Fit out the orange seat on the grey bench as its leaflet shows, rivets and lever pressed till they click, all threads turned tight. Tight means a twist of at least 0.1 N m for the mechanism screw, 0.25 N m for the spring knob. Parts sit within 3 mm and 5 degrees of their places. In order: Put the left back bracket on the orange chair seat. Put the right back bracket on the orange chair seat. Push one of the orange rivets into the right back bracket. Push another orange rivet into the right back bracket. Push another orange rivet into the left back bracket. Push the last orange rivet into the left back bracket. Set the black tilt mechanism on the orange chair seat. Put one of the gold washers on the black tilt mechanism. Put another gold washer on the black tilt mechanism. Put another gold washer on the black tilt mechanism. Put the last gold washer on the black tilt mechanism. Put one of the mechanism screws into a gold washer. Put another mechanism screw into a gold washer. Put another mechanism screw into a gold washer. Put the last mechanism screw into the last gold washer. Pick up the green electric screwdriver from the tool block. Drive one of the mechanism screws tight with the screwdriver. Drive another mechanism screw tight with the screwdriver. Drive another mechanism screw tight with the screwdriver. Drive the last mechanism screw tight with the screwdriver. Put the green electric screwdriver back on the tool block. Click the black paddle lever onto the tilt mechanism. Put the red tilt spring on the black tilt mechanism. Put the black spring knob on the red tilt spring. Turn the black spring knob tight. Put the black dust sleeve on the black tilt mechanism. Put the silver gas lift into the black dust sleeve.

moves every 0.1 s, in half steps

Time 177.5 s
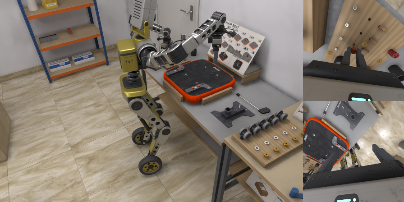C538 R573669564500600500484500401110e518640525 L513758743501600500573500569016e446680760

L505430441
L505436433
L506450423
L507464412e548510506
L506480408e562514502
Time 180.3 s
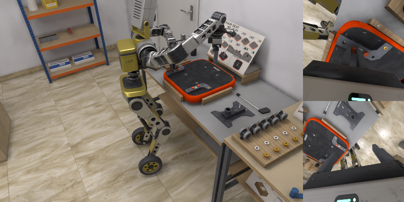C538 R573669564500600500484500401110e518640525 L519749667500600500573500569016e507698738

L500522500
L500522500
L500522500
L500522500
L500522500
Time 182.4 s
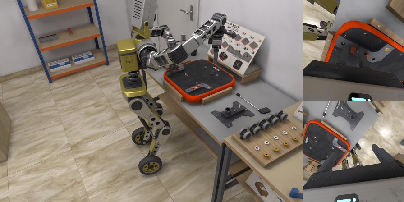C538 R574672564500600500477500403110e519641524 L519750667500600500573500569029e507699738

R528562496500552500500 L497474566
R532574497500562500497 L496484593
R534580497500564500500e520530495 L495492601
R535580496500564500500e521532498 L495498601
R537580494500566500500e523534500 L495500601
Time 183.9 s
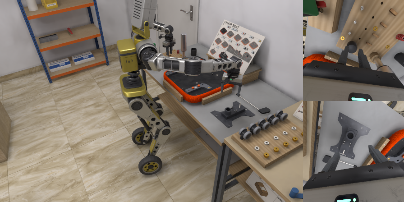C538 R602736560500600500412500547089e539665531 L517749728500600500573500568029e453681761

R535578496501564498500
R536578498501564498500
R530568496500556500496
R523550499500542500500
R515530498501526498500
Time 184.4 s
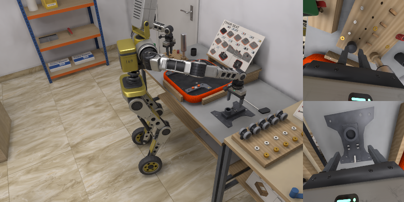C538 R611755559499600500449500586085e546674541 L517748728500600501573500569029e453681761

R506512500501512498500
hold
hold
hold
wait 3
R500516500500500500494
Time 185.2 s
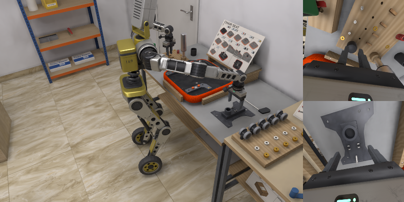C538 R612757559500600500454500589085e547675541 L517748728500600501573500569029e453681761

R502536501500500500482
R501556502
R501568502500498500494
R502560501
R502544501
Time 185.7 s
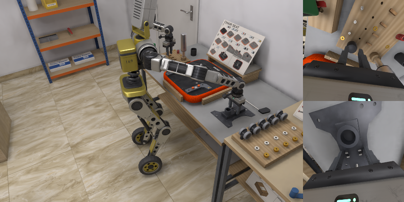C538 R612771560500600500453500588061e549684546 L517748728500600501573500569029e453681761

R500522500
hold
R500500500
hold
R500500500498500499460
R500500500498500499460
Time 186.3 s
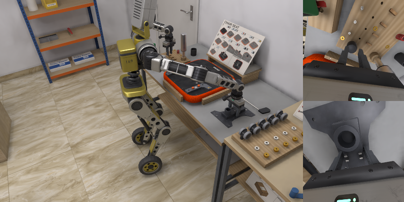C538 R612774560500600500453500588061e549686547 L517749728500600501573500569029e453681761

R500498500500500500460
R500498500500500500490
R500498500500500500490
R500498500500500500490
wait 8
R500476500
R497450503
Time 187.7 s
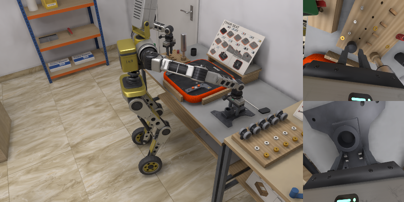C538 R612772560500600500453500588054e549685546 L517749728500600501573500569029e453681761

R491424522
R481408542
R474408559
R468416566
R464428573
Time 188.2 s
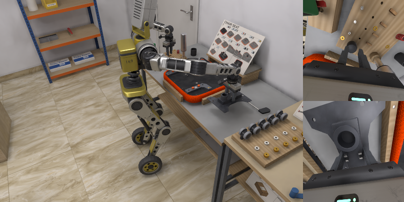C538 R605751573500600499453501588054e546671541 L517748728500600501573500569029e453681761

R462438579
R458458588
R454476593
R453488595
R455492595
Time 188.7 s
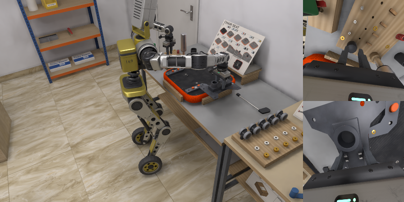C538 R593744598500600499453501588054e548665545 L517748728500600501573500569029e453681761

R453494595e521488550
R452494594e520486554
R453494595e519490558
R453494595e517490563
R454494593e515492569
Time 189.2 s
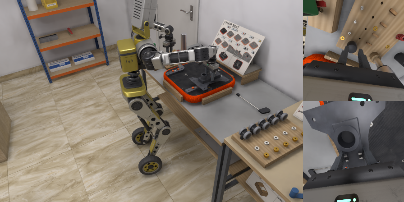C538 R580744624500600499453501588054e553662561 L517749728500600501573500569029e454681761

R454492593e513494570
R454494593e510498574
R456496587e506500573
R469506564e504508557
R481512538e502508536
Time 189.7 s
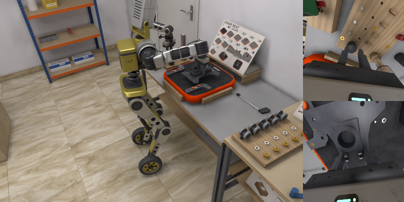C538 R570746645500600499453501588054e555663579 L517749728500600501573500569029e453681761

R492510514
hold
hold
hold
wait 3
R507500512
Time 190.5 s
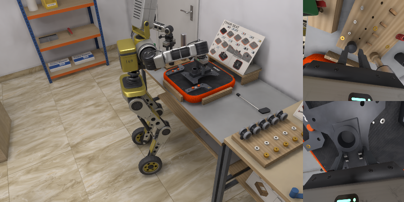C538 R569747646500600500453500588054e555663581 L517749728500600501573500569029e453681761

R512508529
R517516542
R521518548
R519516541501500498500
R513512527
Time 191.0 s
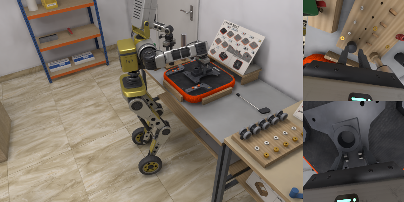C538 R574752656500600500453500588054e555670592 L517749728500600501573500569029e453681761

R505508512
R501508502
R500508500
R498508499
hold
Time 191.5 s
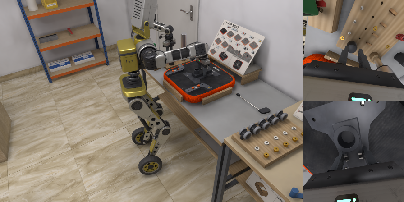C538 R575756658501600500453500588054e555673595 L517749728500600501573500569029e453681761

R500496500
hold
hold
R500500500500500500521
hold
R498502499
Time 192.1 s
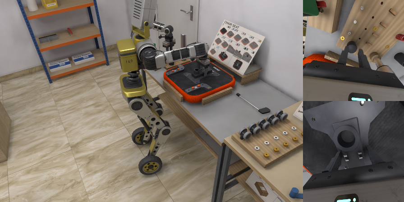C538 R575756658501600500453500588075e555673595 L517748728500600501573500569029e453681761

hold
R498492499 L504502509
R498470499 L507506527
R503448488 L512510551
R508432471 L518516574
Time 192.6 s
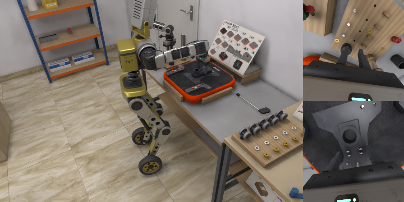C538 R575748656501600500453500588075e555669593 L519750736500600500573500569029e453681761

R515430448 L523520586
R520446425 L524520590
R520464410 L523520592500500500500
R515472406 L525520593
R503482405e485474414 L525522593
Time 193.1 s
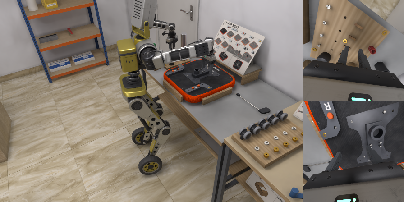C538 R580736634501600500453500588075e554660572 L525756762500600500573501569029e455682761

R487496402e482482413 L525522593
R474508405 L523520592
R465516406 L524520590
R462520410 L521518579
R462520410 L516514561
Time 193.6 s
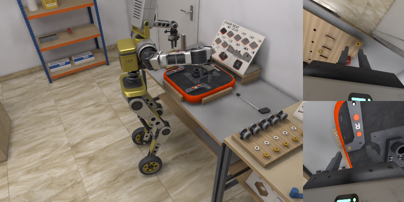C538 R572739608501600500453500588075e547659547 L531762785500600500573501569029e465687760

R460520409 L510508536
R460520409e448526416
R460520409e439534416 L501498502e502494501
R460520409e430542417
R462520410e422546423
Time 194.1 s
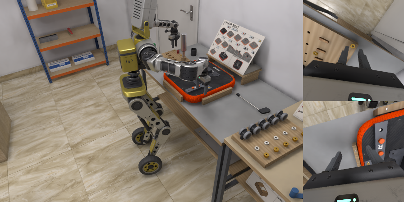C538 R561745583501600500453500588075e532667524 L532762788500600500573500569029e469687760

R461520412
R466516423
R474512440 L500500500
R484508462
R494504484
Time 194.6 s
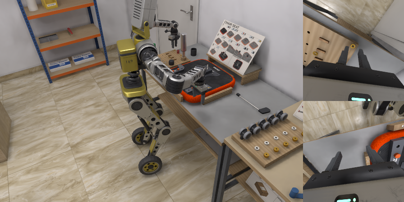C538 R554748567501600500453500588075e513675510 L532762788500600500573500569029e468688760

hold
hold
hold
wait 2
R500502500
hold
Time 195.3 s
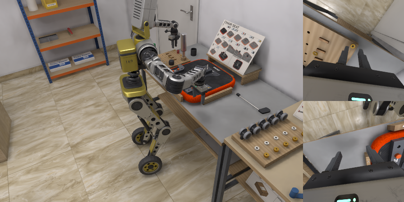C538 R554749567501600500453500588075e513675510 L532762788500600500573500569029e468688760

hold
hold
L501518498500500500497
L499536498
L499538498
L498530499
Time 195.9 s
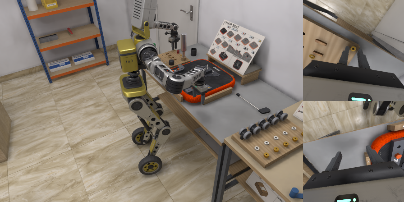C538 R554749567501600500453500588075e513675510 L532768788500600500573500569026e470690759

L500516500
hold
hold
L500500500500500500473
hold
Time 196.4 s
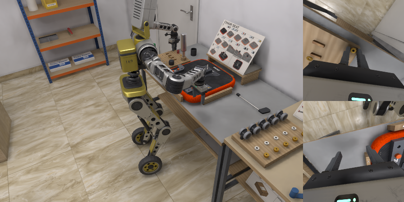C538 R554749567501600500453500588075e513675510 L531770788500600500573500569022e470690759

hold
hold
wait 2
L502478499
L511456499
L538446492
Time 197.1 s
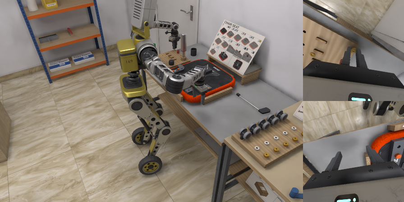C538 R554749567501600500453500588075e513675510 L533764788500600500573500569017e470689759

L568446489
R502500501 L586448485
L589450482e585488473
L588454471
L583460458
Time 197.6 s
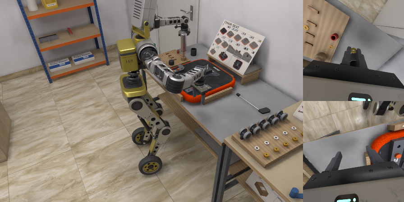C538 R554748567501600500453500588075e513675510 L557750782500600500573500569017e489687753

L572476438
L560490422
L553496411
L548500408
L548500408e530498475
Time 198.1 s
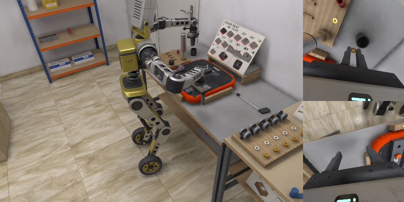C538 R554749567501600500453500588075e513675510 L572748759500600500573500569017e501687746

L548502408e538498469
L548500408e540502464
L548500408e543500459
L550500408
L550500408
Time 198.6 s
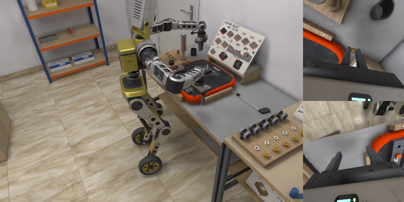C538 R554749567501600500453500588075e513675510 L586748733499600500573500569017e513687736

L548500408
L545500409
L538500407
L524500403
L500500400e508498479
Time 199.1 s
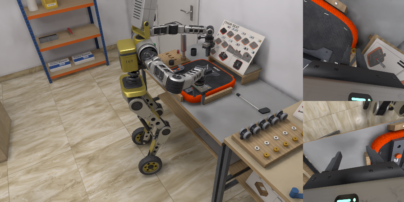C538 R554749567501600500453500588075e513675510 L595748707500600500573500569017e524687719

L479500402
L465500406
L461504412498500499500
L469512437
L482520463
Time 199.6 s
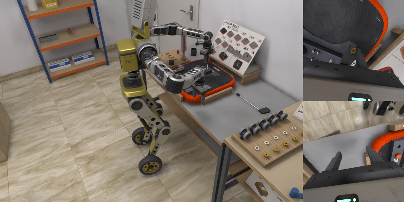C538 R554749567501600500453500588075e513675510 L587750685500600500573500569017e523689719

L492516485
hold
hold
hold
L502500501
hold
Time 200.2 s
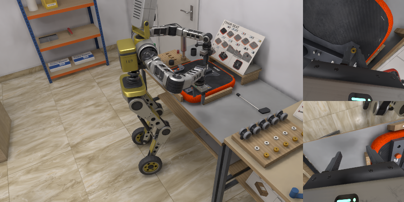C538 R554748567501600500453500588075e513675510 L586751684500600500573500569017e523690719

hold
hold
L501510498
L501522498502502501500
L501526498
L501522498
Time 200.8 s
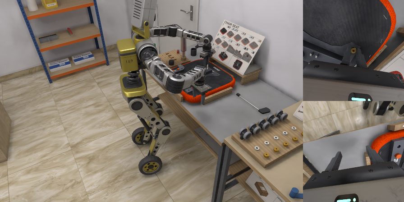C538 R554749567501600500453500588075e513675510 L587754684500600501573500568017e523692718

L500518500
L500514500
L500508500
hold
hold
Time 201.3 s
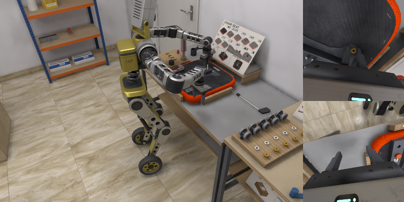C538 R554749567501600500453500588075e513675510 L587758684500600501573500568017e523694717

L500500500500500500510
L500500500500500500509
hold
hold
L498496499
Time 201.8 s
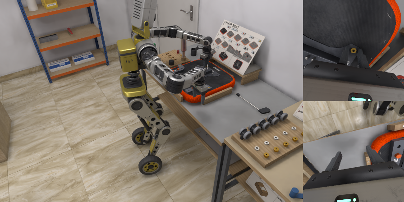C538 R554749567501600500453500588075e513675510 L587758684500600501573500568026e523694717

L496480501
L485466502e493480523
L453472505e477480551
L418488511
L403496524
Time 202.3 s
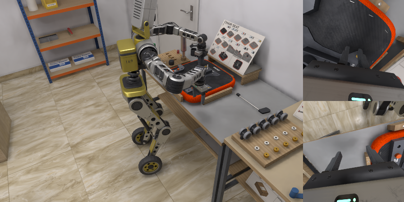C538 R554748567501600500453500588075e513675510 L574752686501600501573499568026e518690727

L404500535
L414502552
L421502564
L425502572
L428500575
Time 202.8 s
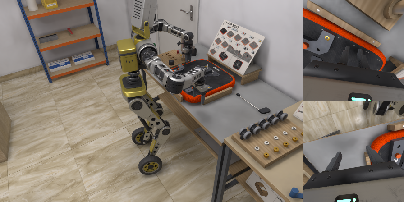C538 R554749567501600500453500588075e513675510 L551752702501600501573499568026e499690747

L428500575499500502500
L429502573499500502503
L429502573e407480539
L427500572e405474533
L429500573
